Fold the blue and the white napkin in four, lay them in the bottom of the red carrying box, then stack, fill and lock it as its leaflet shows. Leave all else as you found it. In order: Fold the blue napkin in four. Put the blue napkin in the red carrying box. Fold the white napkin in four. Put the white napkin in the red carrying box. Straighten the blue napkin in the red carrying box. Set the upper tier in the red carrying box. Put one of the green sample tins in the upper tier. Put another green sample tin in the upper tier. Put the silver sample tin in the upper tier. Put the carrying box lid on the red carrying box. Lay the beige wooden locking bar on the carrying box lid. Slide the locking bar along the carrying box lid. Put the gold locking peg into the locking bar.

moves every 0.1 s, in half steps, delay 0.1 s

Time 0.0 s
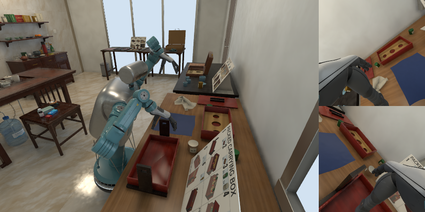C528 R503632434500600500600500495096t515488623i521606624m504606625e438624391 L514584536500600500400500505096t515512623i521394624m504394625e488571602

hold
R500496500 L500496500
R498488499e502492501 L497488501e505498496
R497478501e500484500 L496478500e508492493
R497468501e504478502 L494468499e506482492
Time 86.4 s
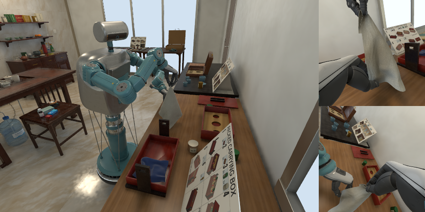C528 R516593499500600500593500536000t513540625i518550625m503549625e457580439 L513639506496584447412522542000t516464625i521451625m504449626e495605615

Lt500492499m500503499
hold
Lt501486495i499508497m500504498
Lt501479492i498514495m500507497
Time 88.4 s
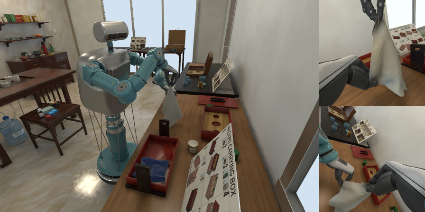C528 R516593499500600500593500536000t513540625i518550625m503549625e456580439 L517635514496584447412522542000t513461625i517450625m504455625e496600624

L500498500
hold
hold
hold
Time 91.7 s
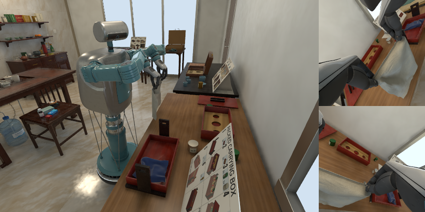C528 R491599503501600500580500440000t514540625i518550625m503548624e462557447 L503599545500600500422500563000t513461625i517450625m504455624e500562631

hold
hold
hold
hold
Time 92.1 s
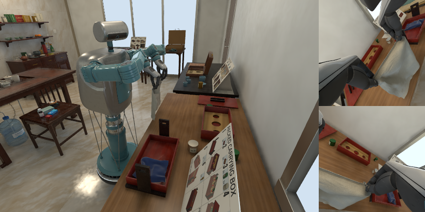C528 R491599503500600500580500440000t514540625i518550625m503548624e462557447 L503599545500600501422500563000t513461625i517450625m504456624e500562631

hold
hold
hold
hold
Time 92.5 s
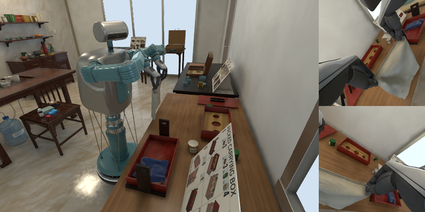C528 R491599503500600500580500440000t514540625i518550625m503548624e462557447 L503599545500600501422500563000t513461625i517450625m504456624e500562631

hold
hold
hold
hold
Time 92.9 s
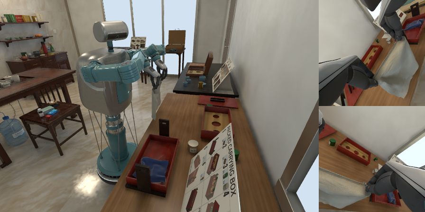C528 R491599503500600500580500440000t514540625i518550625m503548624e462557447 L503599545500600501422500563000t513461625i517450625m504456624e500562631

hold
hold
hold
R516520495501500503500e496492495 L518522496
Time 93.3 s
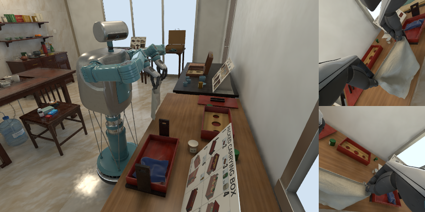C528 R491599503500600500580500440000t514540625i518550625m503548624e462557447 L503599545500600501422500563000t513461625i517450625m504456624e500562631

R537542490e493488492 L535544489
R553558485e497504494 L553560485
R560564484 L561566482
R566566482 L566568482
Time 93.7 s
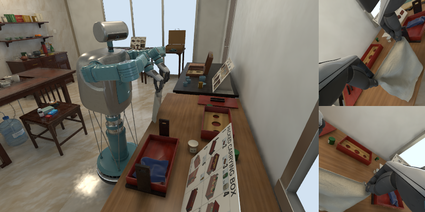C528 R497606502499600500580501439000t514540625i518550625m503548624e462556446 L509606543500600501422500563000t513461625i517450625m504456624e500566631

R569566480 L570566482
R569568480 L570568482
R566570482 L567570483
R564572481e509536514 L565574484
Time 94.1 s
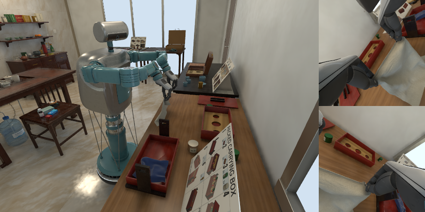C528 R511620498499600500579501439000t514540625i518550625m503548624e463564446 L522619539500600501422499563000t513461625i517450625m504456624e501574628

R564572481e510534516 L565576484
R562572480e510538519 L563576483
R561574482e510542523 L563576483
R564572481 L565572484
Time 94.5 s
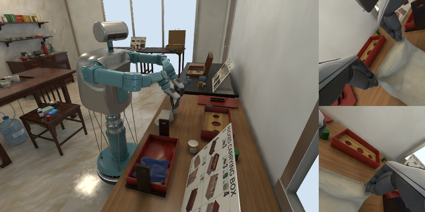C528 R524634495499600500579501439000t514540625i518550625m503548624e465571450 L535634536500600501422499563000t513461625i517450625m504456624e502582623

R564570481 L565570484
R564568481 L565570484
R564564481 L565566484e502524449
R562560480 L564562486e502520445
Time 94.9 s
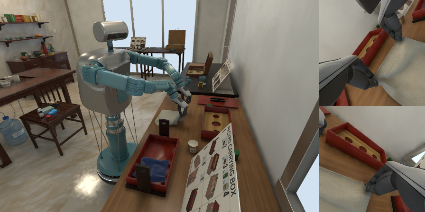C528 R537649491499600500580501439000t514540625i518550625m503548624e467580457 L548648532499600501422499563000t513461625i517450625m504456624e502588614

R559558481 L561558487
R553550485 L553550489
R543540486 L543540491
R525522491 L525524495
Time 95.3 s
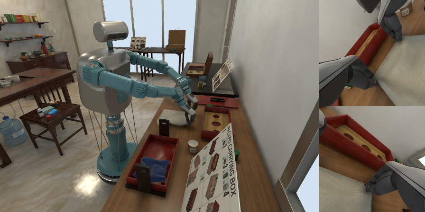C528 R549660488498600500580501439000t514540625i518550625m503548624e470588468 L561660529499600500423499563000t513461625i517450625m504456624e502592602

R507510495 L509512500
hold
hold
hold
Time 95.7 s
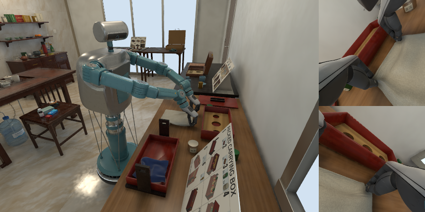C528 R552662487499600500580501440000t514540625i518550625m503548625e470590473 L564663528500600500422500563000t513461625i517450625m504456624e502594598

Rt503518493i502487495m501498499 Lt504479492i502513495m500501498
Rt502501498i503502500m500511501 Lt503493496i503501499m500489502
Rt500482500i502522501m500525501 Lt502509499i502486501m500481502
Rt500478500i500527501m501528501 Lt501515500i502482500m500476503
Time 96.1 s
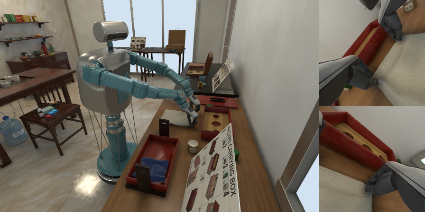C528 R552663487499600500580501440000t515538625i522551626m503554625e470590472 L564663528500600500422500563000t515461624i520448626m504450624e502594598

Rt500478500i499523499m501519500 Lt500517501i501482500m500484500
Rt500488499i499514498 Lt500509500i501491499
Ri500506499 Lt500503500i500497500
Rt500499500i500502500
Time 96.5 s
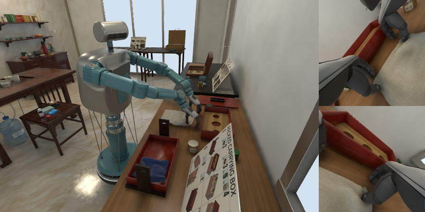C528 R552663487499600500580501440047t515516624i521578625m504578626e470590472 L564663528500600500422500563031t515476625i521431625m504431625e502594598

hold
Lt500499500
R503502499 L501500498
R504502497 L504502497
R505504496 L505504496
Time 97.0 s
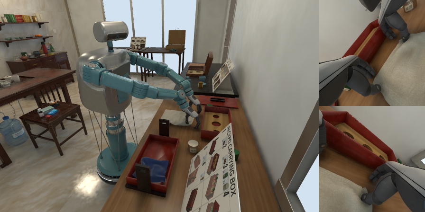C528 R553663487499600500580501440048t515515624i521579626m504578625e470590473 L564663528500600500422500563030t515476625i521430626m504430625e502594598

R505504496 L505504496
R506506497 L505504496
R506506497 L506504497
R505504496m500501500 L507504495
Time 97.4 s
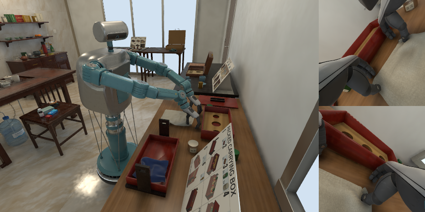C528 R554663486499600500580501440047t515515624i521577625m504578625e470591474 L565664527500600500422500563030t515476625i521430626m504430625e501594596

R505504494i501502500 L507506495
R505504494 L505506496
R507504495 L505506496
R506504497i500502500 L506504497
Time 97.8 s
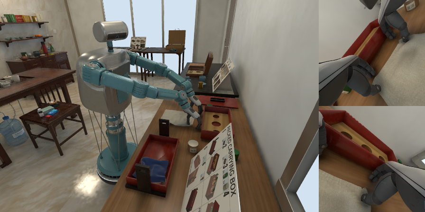C528 R555663485499600500580501440048t515515624i521578625m504578625e470591476 L566664526500600500422500563031t515477625i521431626m504430625e501594593

R506504497
R507504495 L503504499
R507504495 Lt500498499
R505504496t500502500 L501504498i500500499
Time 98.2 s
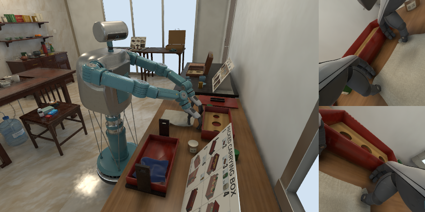C528 R556663485499600500580501440049t515515624i521579625m504578625e470591478 L567664526500600500422500563031t515477625i521431626m504430625e501594592

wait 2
R501504498m500502500
Ri499500500 Lt500498500m500501500
Lt501494499i500502500m500502499
Lt501493499i500503500
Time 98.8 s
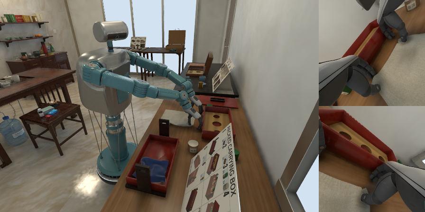C528 R556663484499600500580501440049t515515625i521579625m504579625e470591478 L567664526500600500422500563029t515474624i521431625m504431625e501594592

Ri500499500 Li500503500m500502500
Lt500505501i500498501m500499501
Lm500498501
Rt500502499 Lt499506501i500497501
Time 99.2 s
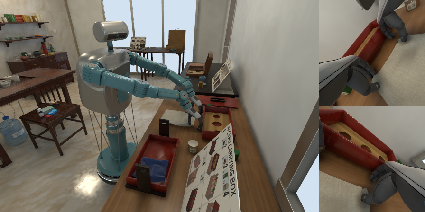C528 R556663484499600500580501440049t515515624i521579625m504579625e470591478 L567664526500600500422500563024t516472624i521433625m504432625e501595592

Rm500499500 Li500497501
Ri501499500 Lt500503501i500497501
Li500496501
Rt500499501
Lt500502500i500496500m500499500
R500492500t500499501 L500486500t500508500i500490500m500494500
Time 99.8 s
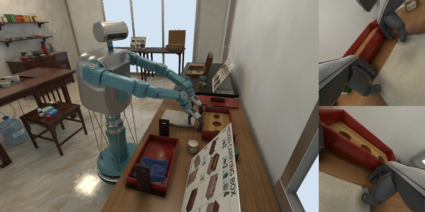C528 R556663484499600500580501440046t515517624i521578625m504579625e470592478 L567664526500600500422500563030t515476625i521431626m504431625e501594592

R499476502t500498500 L499464502t500509500i501490500
R497456505500492500500i499500500e498484456 L490434502500506500500t500505500i500496500
R491448513500480500500e495480441 L473414504500512500500t500501500i500502500m500498500
R484464521500468500500e489482438 L453410505499520502500t500499500
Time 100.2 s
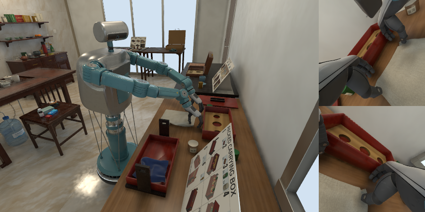C528 R556659485499600500581501441048t515515624i522578625m504578625e470589474 L566657526500600500423500564045t515483625i521421626m504425625e503591596

R478486529500458500500e488488444 L441414505499526502500
R476502533500452500500 L435418507500528500500t500499500
R476504533500450500500 L434416506502528501500
R476504533500450500500 L429418506501530503500
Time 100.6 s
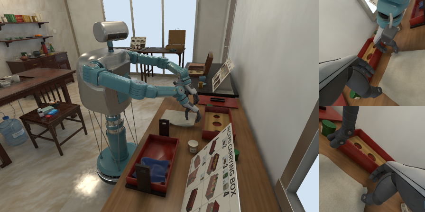C528 R552654490500600499594500466048t515515624i521578625m504578625e468587462 L555638527500600500435501576043t515482625i521424626m504425625e504583609

R475506534502450501500 L427422507499530502500e498460542
R475506534502452501500 L421432509499530502500
R476504533502452501500 L414440509501532503500
R476504533500450500500e494494486 L405456509501532503500
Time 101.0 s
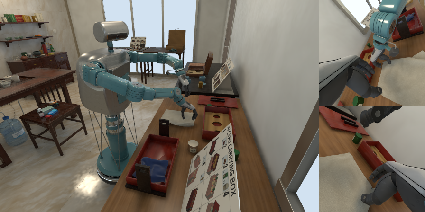C528 R547655497500600499600500502048t515515624i521578625m504578625e465587456 L539622529501600500452501588043t515482625i521424626m504425625e504575619

R476504533500450500500 L399476508500532500500
R476504533500452500500 L399502508500532500500
R476506533502452501500 L401528509501532503500
R478506534502450501500 L408550508501532503500e492522520
